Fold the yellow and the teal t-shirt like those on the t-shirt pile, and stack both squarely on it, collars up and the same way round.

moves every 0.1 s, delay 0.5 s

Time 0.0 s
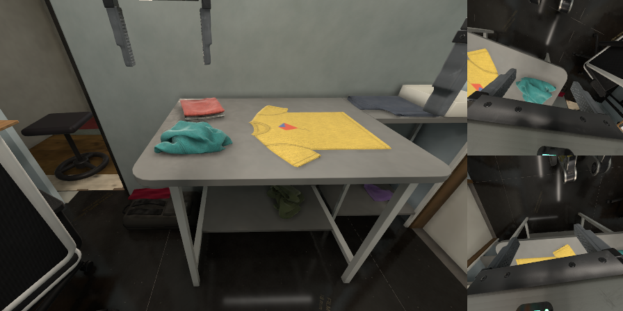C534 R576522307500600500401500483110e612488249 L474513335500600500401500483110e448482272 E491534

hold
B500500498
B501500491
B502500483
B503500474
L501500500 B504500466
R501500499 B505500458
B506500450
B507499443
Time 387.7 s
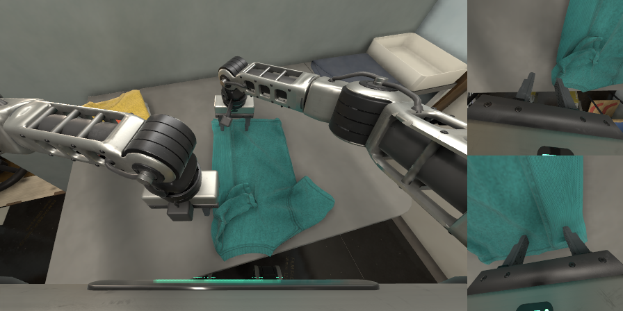C557 R501622359501600510400500502070e549552304 L481599280500600500600500502040e410549294 E500556

hold
hold
hold
R501494500 L498500501501500500500
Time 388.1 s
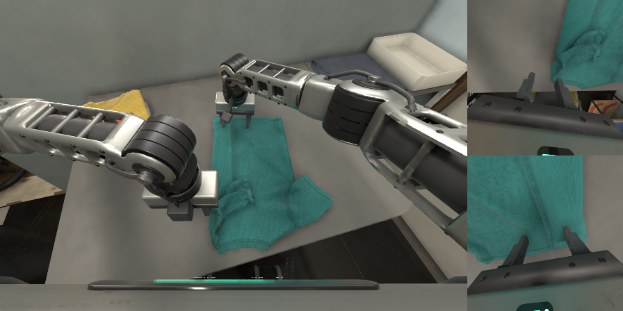C557 R502622362500600510400500504070e547551303 L481599280500600500600500502040e410549294 E500556

R502486499501500500497 L495500503502500500500
R505479498 L494500507503500500500
R509475496 L495500511503501500500
R518476493500499500500 L496500513503501500500
R527481489501498500495 L498499513503500500500e497493500
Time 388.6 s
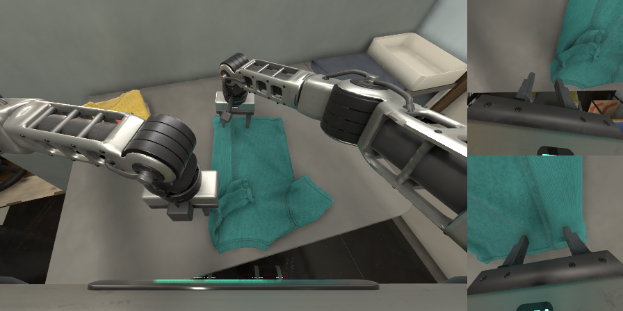C557 R502621362501600509400501504070e548551304 L481599280500600500600500502040e410549294 E500556

R532486487 L500499512503500500500
R533489486 L500500512504500500500
R533491486500499500500 L501501513504500500500
R533492486500499500495 L502500514504500500500
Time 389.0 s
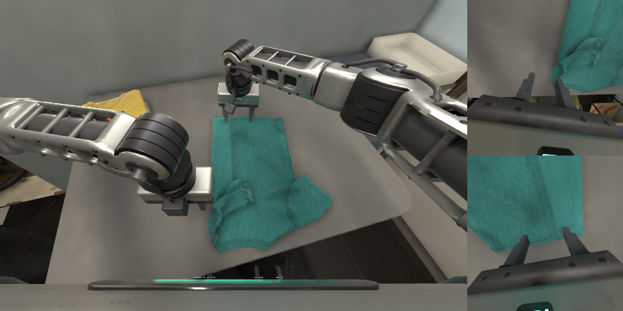C557 R507612360501599511400500504067e559547305 L478599284500600504600500501040e407548293 E500556

R533492485500499500500 L503500516504500500500
R533493484 L504500517504500500500
R532494483501499500500 L505500519504500500500
R532495482501499500494 L506500522504500500500
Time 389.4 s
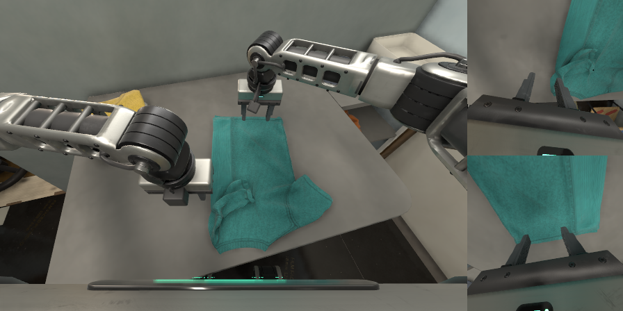C557 R521606354501599512400500502062e577545303 L478599290500600510600500501040e407546293 E500556

R531496480 L508500527505500500500
R529497478500499499500 L510500531505500500500
R524499476 L512499534506500500500
R519501474498499500496 L512499535506500500500
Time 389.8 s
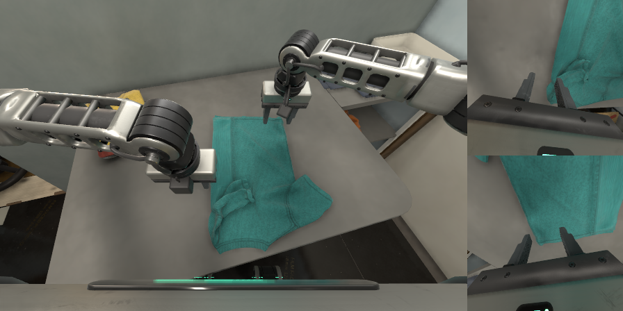C557 R536603347500599513400500501057e593543297 L480599298500599516600500501040e408545294 E500556

R516502471 L514500536506500500500e516494509
R515503469498500500500 L515501536506500500500
R514504467497500500500 L515500534506500500500
R513505465497500500497 L516500532506500500500
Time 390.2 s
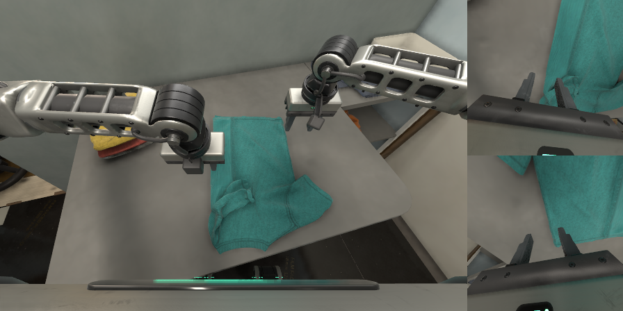C557 R548602338501599515400501499051e606541288 L484599311500597523600500501040e412545297 E500556

R513506464497500500500 L517500530506500500500
R512507465497500500500 L518500528507501499500
R510507466497500500500 L520501527507503499500
R509507469497500500496 L524503527506504499500
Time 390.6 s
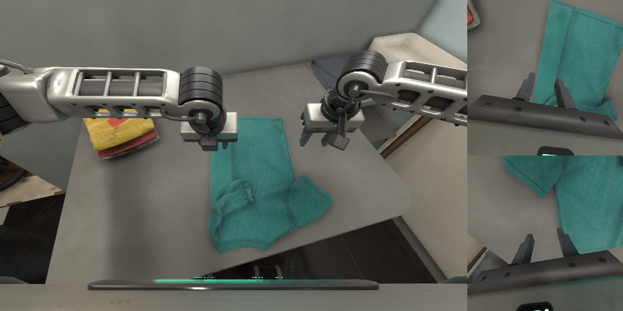C557 R555603324500599511400500499047e615540279 L490599326499595531600501501040e419543300 E500556

R506507476497500500500 L527505527506504500500
R503506484497500500500 L528507525505504500500
R501505490 L529509523505504499500
R501505494 L530509521505503499500
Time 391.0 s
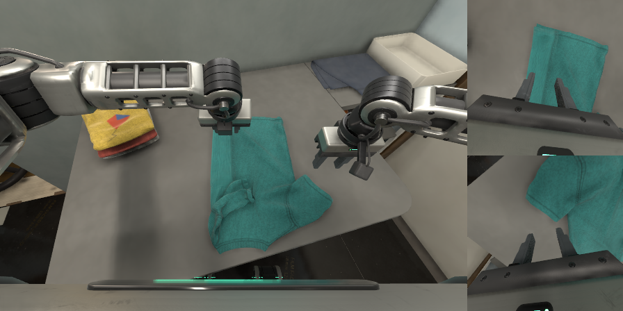C557 R560605309500600507400500499044e621540268 L498599339500592540600500499040e427543303 E500556

R500505495 L532510519505503499500
R500504496 L532510518505504499500
R500504497 L532511517505504499500
R500504497 L532511515505503500500
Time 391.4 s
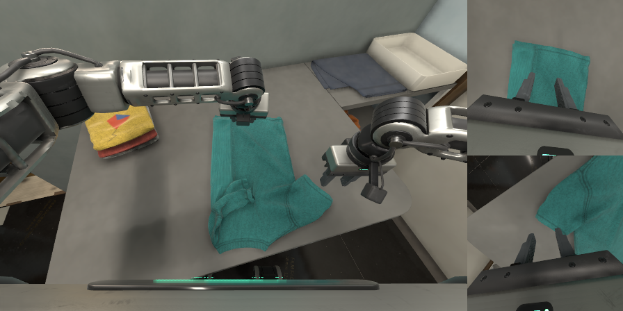C557 R562608300500600504400500499040e624539264 L510602351503588547600500493040e440545305 E500556

R500503498 L531511513504502500500
R500502499 L528509511504502499500
R500502500 L522508508503502499500
R500502500 L517506506502502499500
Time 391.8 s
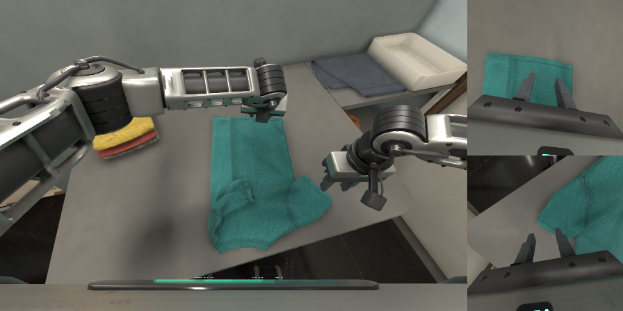C557 R562610299500600504400500499040e624540263 L524606359507585553599500488040e454547304 E500556

L509503503
L503501501
hold
hold
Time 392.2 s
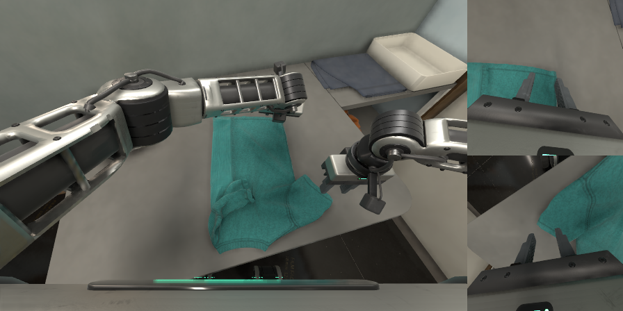C557 R562611298500600504400500499040e624540263 L536610364508582557599500485040e469549300 E500556

L500501499
R500505500e500505501 L499506500e499504501
R500513500e500513501 L500513500e500512501
R500519500e500519500 L500518500e500518500
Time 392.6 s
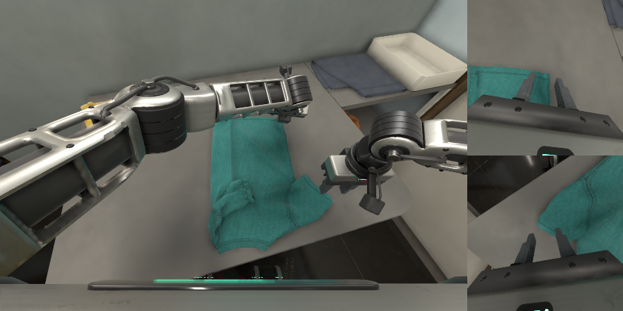C557 R562612298500600504400500499040e624540263 L538611365509581558599500484040e473550298 E500556

R500518500e500519500 L500517500e500518500
R500512500e500513500 L500512500e500513500
hold
hold
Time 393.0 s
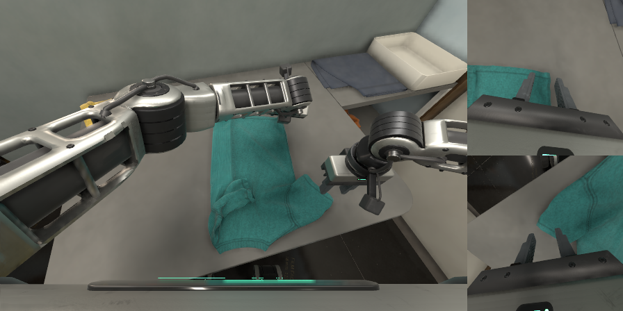C557 R562612298500600504400500499040e624540263 L538611365509581558599500484040e472549299 E500556

hold
hold
R501501499 L501501500
R502501498 L502501500
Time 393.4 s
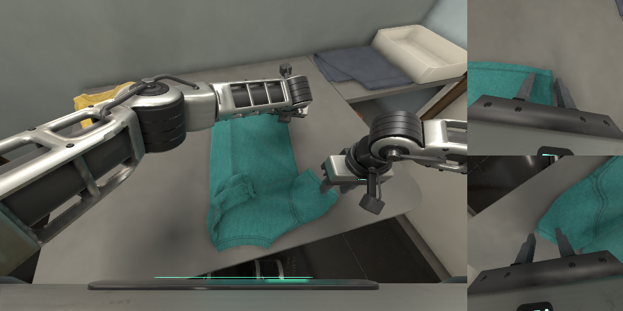C557 R562611298500600504400500499040e624540263 L538611365509581558599500484040e472549299 E500556

R503502497 L504502500
R503504497 L505503500
R503505498 L503504500
R501506499 L502505500501501500500
R500505500 L500505500
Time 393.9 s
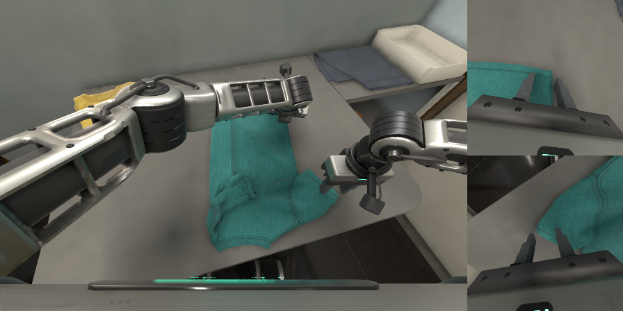C557 R562612298500600504400500499040e624540262 L539611365509581558599500484040e473549298 E500556

R500504500 L500503500
L500501500
L500501500
hold
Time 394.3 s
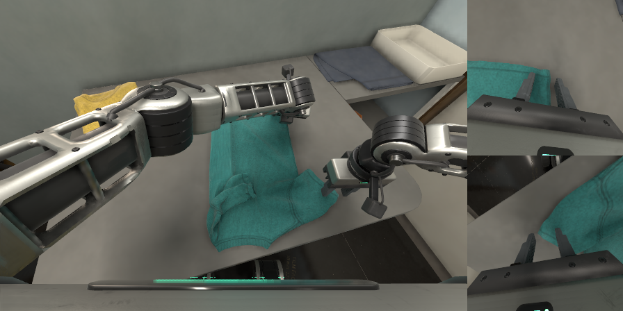C557 R563613297500600504400500499040e625540261 L540612365509581558599500484040e475550297 E500556

hold
hold
R500501500
R500503500
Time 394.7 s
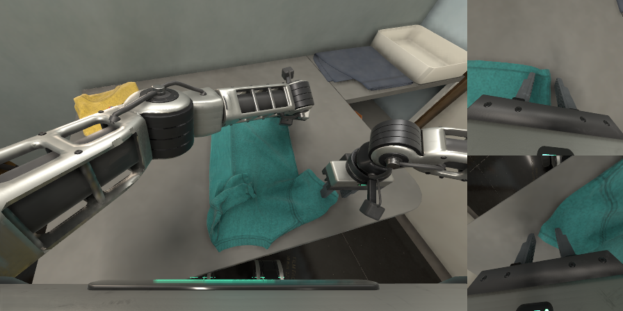C557 R563615297500600504400500499040e624541261 L540614365510581558599500483041e475551297 E500556

R500504500 L500502501
R500504500500501500496 L500502501500500500496
L499501500
R500504500499500499496 L499502500499500500496
R499503500 L498502501
R499503500500500499497 L499502501500500500496
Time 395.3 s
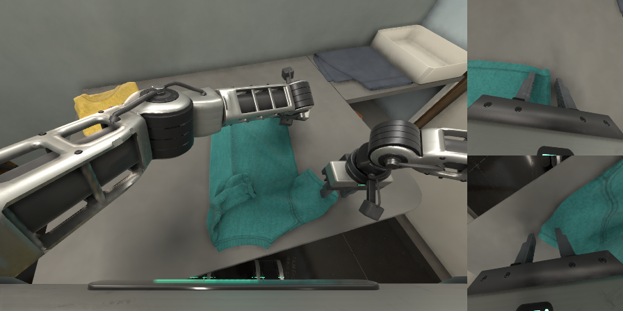C557 R563615297500600504400500499040e624541262 L540614366510580559599500483040e476551297 E500556

R498503500 L498502501
R499503500500500500496 L498502501500499500496
R498503500 L498502501
R499503500500500500496 L498502501499500500496
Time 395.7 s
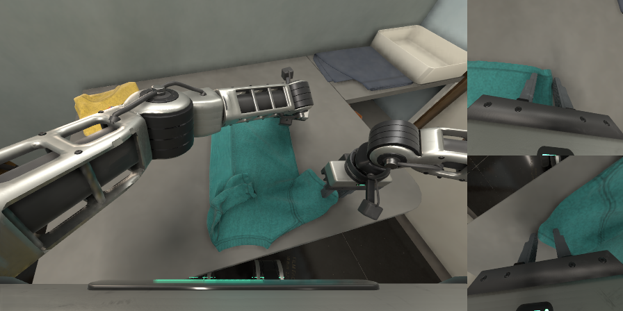C557 R563615297500600503400500499032e624541262 L540614366510581558599500483032e475551297 E500556

R498503500 L497502501
R498503500500500499496 L497502501500500500496
hold
R499503500499500500496 L498502501500500500496
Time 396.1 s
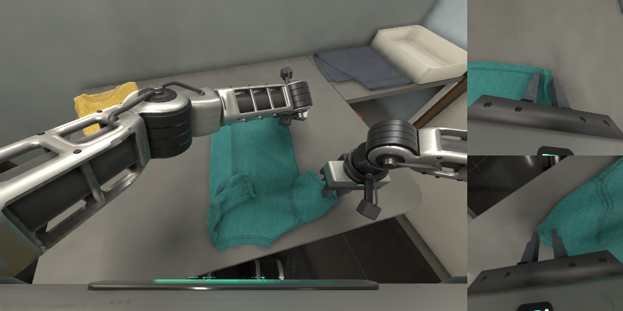C557 R562615297500600504400500499024e624542262 L539614366509580559599500484024e475551297 E500556

R498503499 L497503501
R498503500500500500497 L497503502499500500497
R498504500
R498503500500500500497 L497502501500499500497
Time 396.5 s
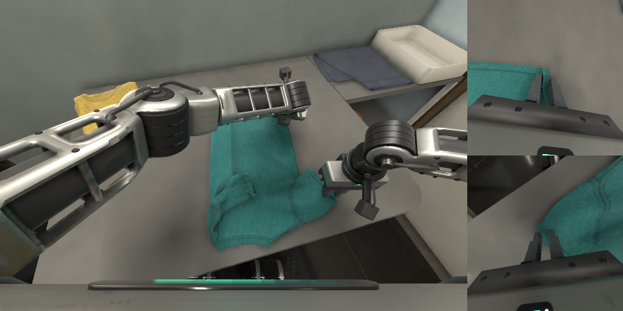C557 R562615297500600504400500499016e624542263 L539614366510580559599500483016e474551298 E500556

R498503499 L497503501
R498503499
R498503499 L497503501
R498503500
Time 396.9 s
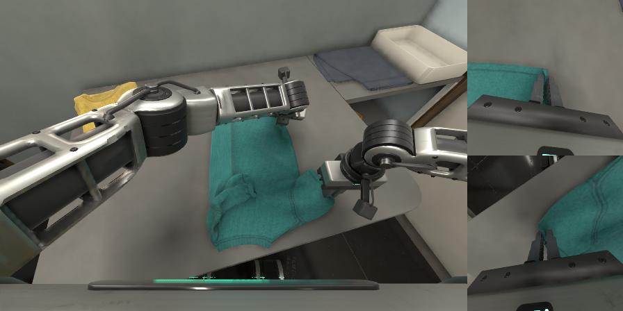C557 R561615297500600504400500499008e623542264 L538614366510581558599500483008e473551298 E500556

L497503502499500501500
hold
hold
hold
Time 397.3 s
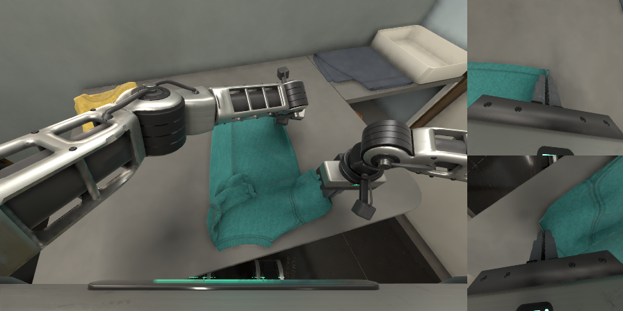C557 R560615297500600504400500499003e623543264 L537614366510580559599500484004e472551298 E500556

R499499499 L499501500
R498493499500500499500 L498499500499499499500
R498487500501500499500 L498496501499499498500
R496482501502500500500 L498493501499499497500
R495480501502500500500 L499491500499499497500
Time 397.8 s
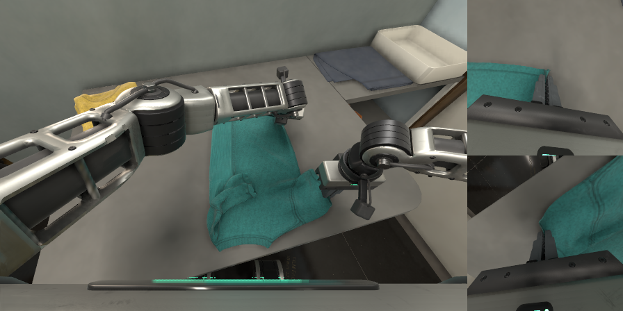C557 R560615297500600504400500499003e623543265 L537614366510581558599500483004e472551298 E500556

R492479500502500499500 L498490500499499497500
R488480500503500499500 L496491500499499497500
R485481500503500499500 L495492500499498497500
R484483500502500499500 L494493500499498496500
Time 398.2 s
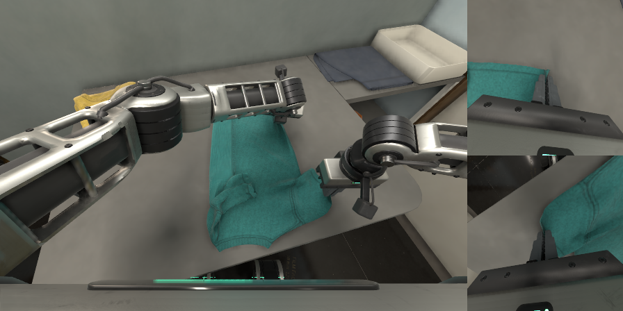C557 R559610297501600505400501499003e623541265 L536612366511581557599498485004e470550299 E500556

R483485500502500499500 L494493500499499496500
R481486500502500499500 L493494500498499497500
R480487500502500499500 L494495500498499497500
R479489500502500500500 L494495500499499497500
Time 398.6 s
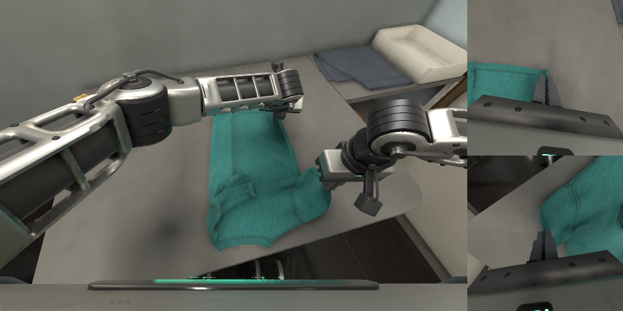C557 R554601297502600509400502499003e621540269 L535608366513581557599493487004e465549301 E500556

R478491500502500500500 L492496500499499497500
R478493500 L493497500499499497500
R477495500502500499500 L493498500499498497500
R477497500 L492499500499498498500
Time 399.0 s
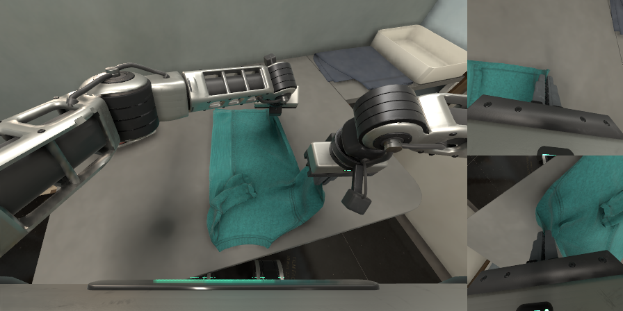C557 R546595297503599513400504499003e615541278 L532605366517582555599487489004e460548303 E500556

R476498500502499499500 L492500500499499498500
R476499499502499500500e474500519 L492500500499499497500
R476499500502500500500e474494519 L492500500499499497500
R477500500502500499500e473490519 L492500500499499497500
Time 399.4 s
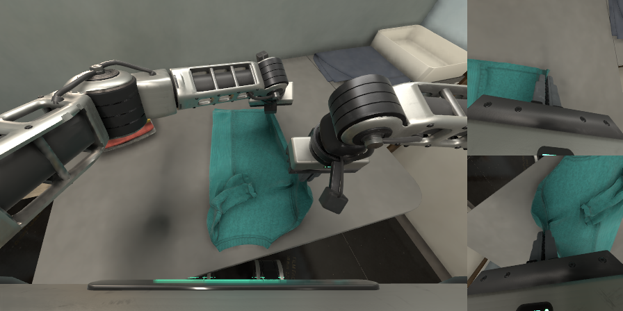C557 R536591297504599515400504499003e606543287 L529604366519582554598483491004e454548304 E500556

R477502500502500499500 L492501500499499497500
R477504500502500500500 L492502500499499497500
R477506499502500500500e473499511 L493503500499499497500
R478509500503500500500e473493511 L493504500498499497500
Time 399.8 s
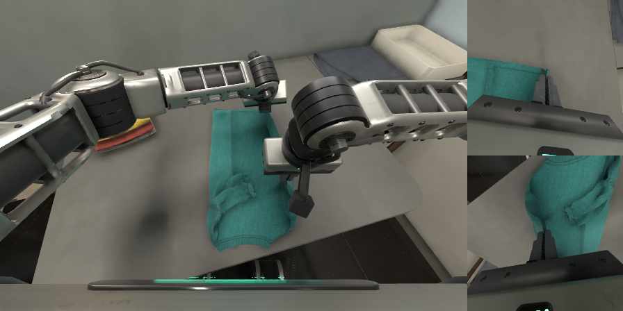C557 R526590297505598518400505499003e594542296 L525603366522582553597479493004e450548304 E500556

R479511500503500500500e475495509 L493504500498499497500
R481512500502500499500e476504506 L493505500499498497500
R482513500502499499500 L494506500499498496500
R484515500503499499500 L495507500499499496500
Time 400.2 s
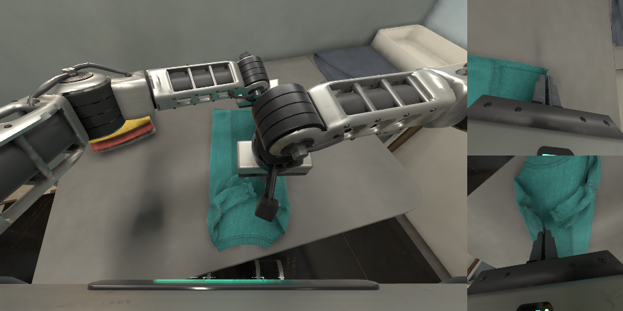C557 R515592296506598521400506499003e582541302 L522604366524581553597474495004e445550304 E500556

R487514500 L495506500499499497500
R491512500502500500500 L497505500499499498500
R494510500 L498504500499499498500
hold
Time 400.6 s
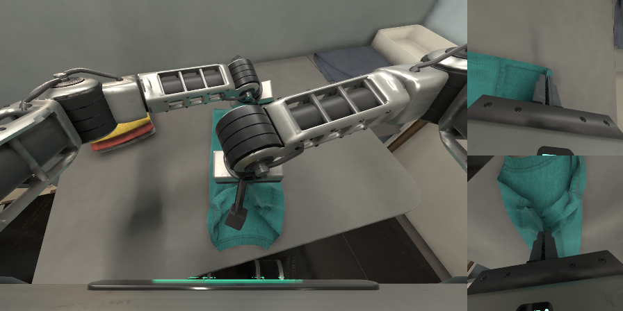C557 R508596296507597525400507499003e574541305 L519606366527581552595470497004e442551303 E500556

hold
hold
R500500500
R499500500
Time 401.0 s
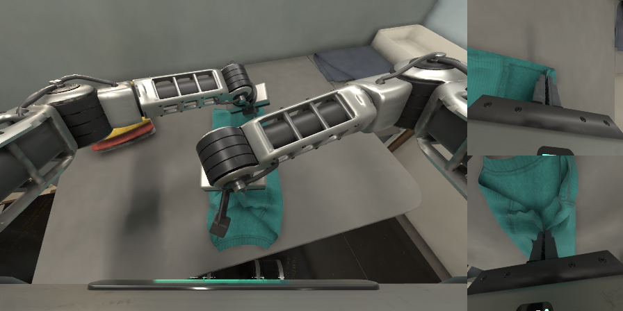C557 R502603296508596528400508499003e566545305 L517609366530581551594466499004e439553302 E500556

R498501500 L500501500
R496501500501500500500
R493502500 L501502500500499499500
R491502499501500499500 L501502500
R491502500501500499500 L500502500500500498500
R492502500501500500500 L500501500
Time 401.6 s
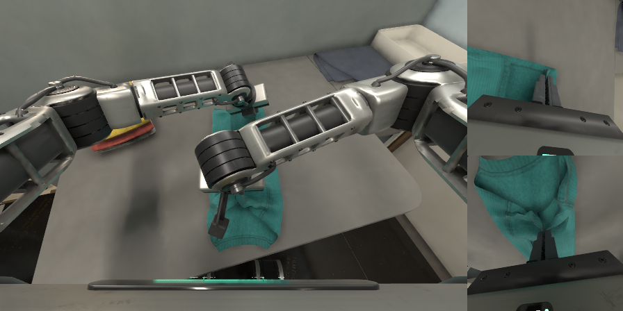C557 R502603296507596528400508499003e565545305 L517609366530581551594465500004e439553302 E500556

R494502500501500500500 L500501500499499499500
R496501500 L501501499
L500501499500500500500
L500500500
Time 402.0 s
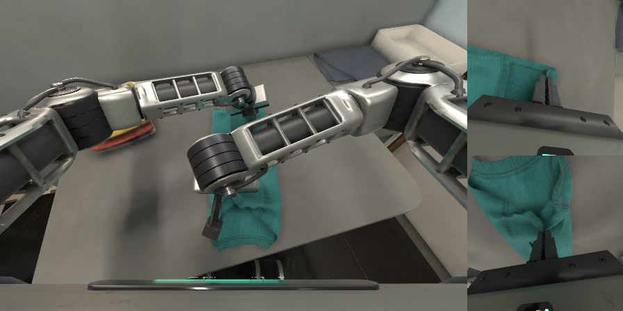C557 R499604296508595530400509499003e561546306 L517610366531581551593464500004e439554302 E500556

hold
hold
hold
R500500500500500500521 L500500500500500500521
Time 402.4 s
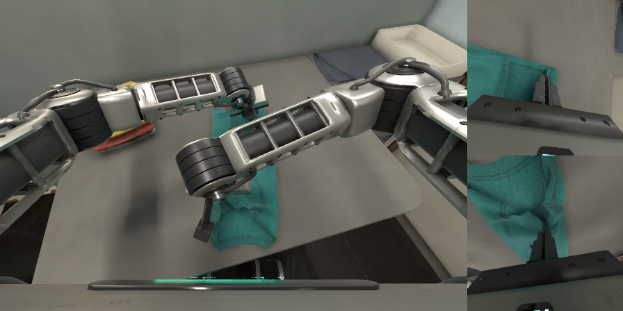C557 R497604296508595531400509499003e559546306 L517610366531580550593463501004e439554302 E500556

hold
hold
hold
R499500500 L499500500
R497501500501500500500 L497500500
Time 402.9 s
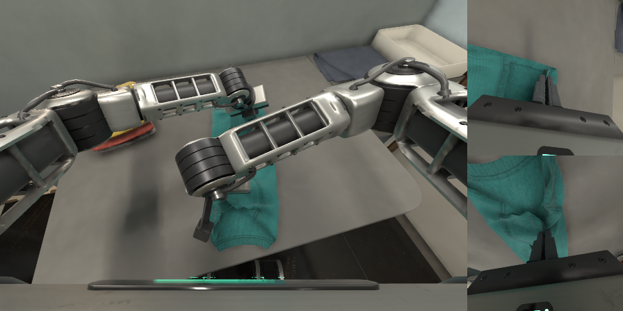C557 R496604296508595531400509499003e559546306 L517610366532580550593463501004e439554302 E500556

R495501499 L495500500
R493500499 L494500500
R492499500 L492500500
R491499500 L491499500
R491499500 L490499500
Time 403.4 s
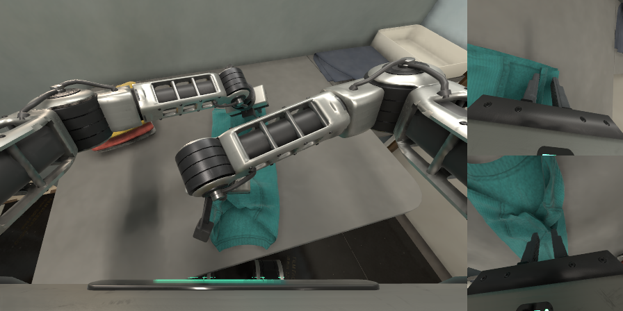C557 R496604296508595531400509499024e558546306 L517610366532580550593463501025e438554302 E500556

R492498500 L490499500
R493497500 L491498500
R495494500 L493496499
R497492500 L494494500
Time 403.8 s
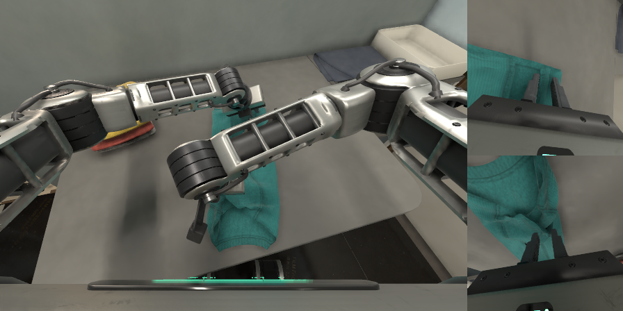C557 R494605296508595531400509499024e556546306 L515610366532580551593463501025e436554301 E500556

R497491500 L496492500
R498491500e498488503 L497492500
R499491500e497485503 L498492500
R499493500e500488503 L498494500
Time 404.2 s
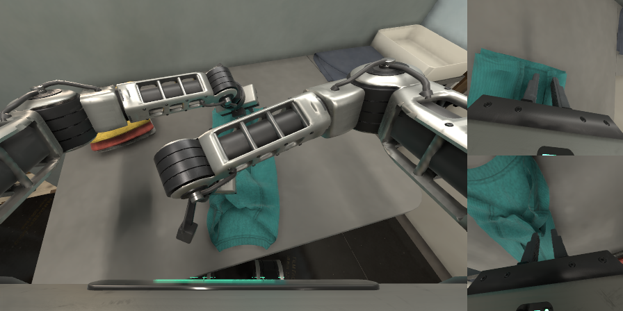C557 R490603296508595531400509499024e552546306 L510609366532580550593463501025e431554301 E500556

R500495500 L498496500
R500497500 L499497500
hold
L501500500500500499500
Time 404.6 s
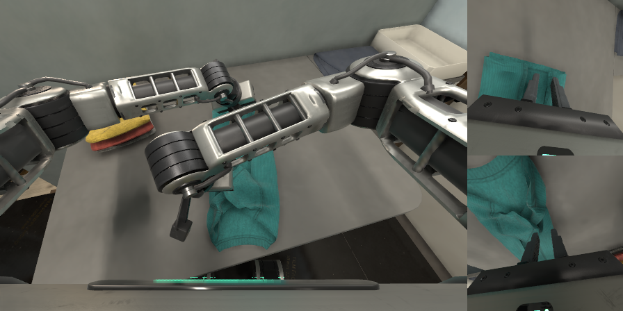C557 R489600296508595531400509499024e551543306 L508606366532580550593463501025e430553301 E500556

hold
hold
R504498500499502501503 L497498500500503501503
R509496501498505503504 L494497500501507502500
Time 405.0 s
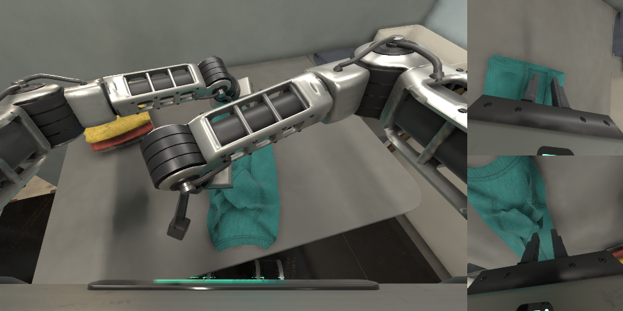C557 R488598296508595531400509499024e550540307 L508604366532580550593463501025e429552301 E500556

R513494502497508504500 L491496501502510503500
R515493502496511504500 L489495501502512503500
R517493503496512505500 L488494501502514503500
R519493505496513506503 L488494500502516504500
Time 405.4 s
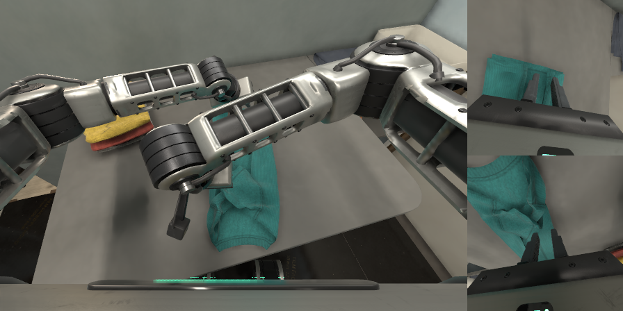C557 R488598296508595532400509499024e550540307 L508604366532580551593462501025e429552301 E500556

R519493506495514506500 L488494500502517504500
R518494507495514506500 L488495501502517504504e489489499
R517495509495514506500 L488496501502517504500
R517495510495514506503 L490495501503517504500
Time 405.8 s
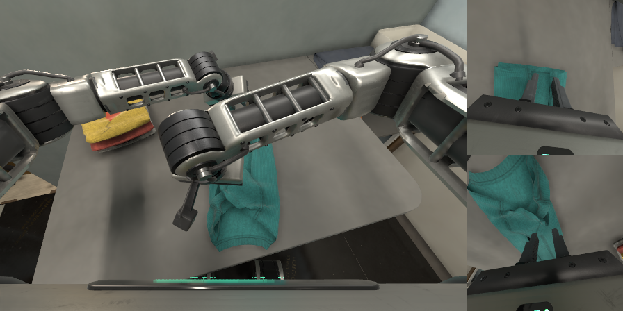C557 R495595297506596526401503513028e561540307 L504602366537580547593467484028e423549300 E500556

R515496510495513506500 L491496501503516504500
R514498510495513505500 L492497501502516504500
R513499512495514505500 L493498500502516504500
R511500513495515506500 L494498500503516504503
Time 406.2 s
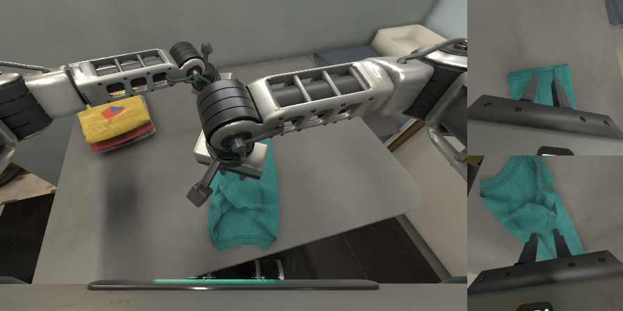C557 R503592300501598518406495533031e574541305 L498600366543581539588473460032e418545300 E500556

R511501516495515507500 L495498501502516504500
R511501520495515507503 L496499501502515503503
R510502524495515506500 L497500501502514503500
R510502528495515506500 L497501501502514504500
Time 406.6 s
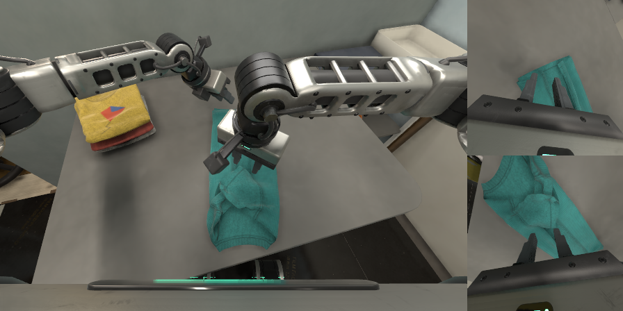C557 R509590304496599510415491552034e585542301 L494598366547583531577480439032e417544300 E500556

R510503530495514506500 L499500501502513503500
R510504532495515507500 L499500501502513503500
R508504533495515507500 L498501501502513503500
R508504534495515506500 L498501501502512503503
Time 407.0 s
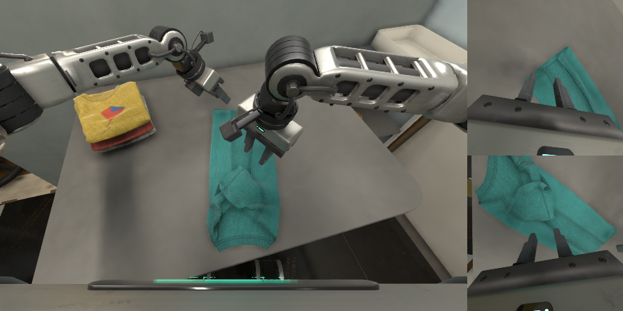C557 R514591312487599504431488571037e592543297 L492597366549584523561486422036e418544300 E500556

R506504534495515506503 L499502501502512503500
R505505533495515506500 L499502501502513503500
R504505531496515507500 L499502501502513503500
R503505529496514507500 L500502501502512503500
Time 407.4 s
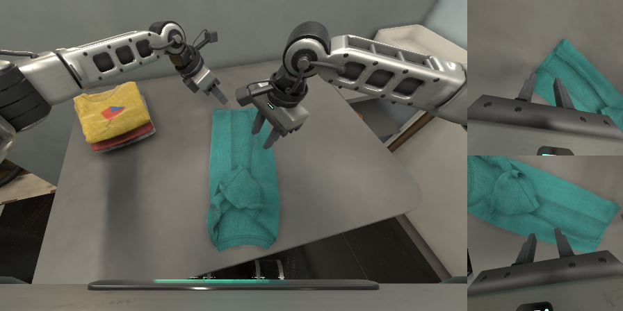C557 R518592326478598500450489586037e595545295 L492598367548586515545491411036e422543301 E500556

R502506528496512505500 L499503501502513503500
R500507527497509503500 L499503501502514504500
R499509529498507502500 L499504501502512503500
R499511532499506503500 L500506501501509502500
